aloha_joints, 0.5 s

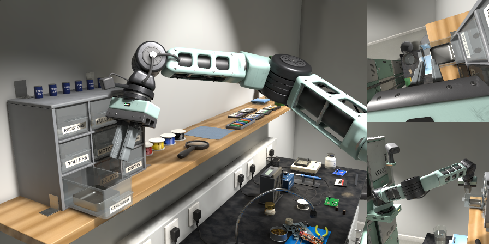R joints 36 67 94 82 131 -74 -41, 782 38 121, 2 49 -87, 100 -4 1, 18. Torso joints 935. Camera 275 572 360, 52 -82 -23, -84 -53 -2
[0.629, 1.164, 1.638, 1.428, 2.292, -1.295, -0.722, 0.16, 0.935]

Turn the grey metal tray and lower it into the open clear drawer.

[0.824, 1.126, 1.755, 1.612, 2.356, -1.179, -0.578, 0.16, 0.935]
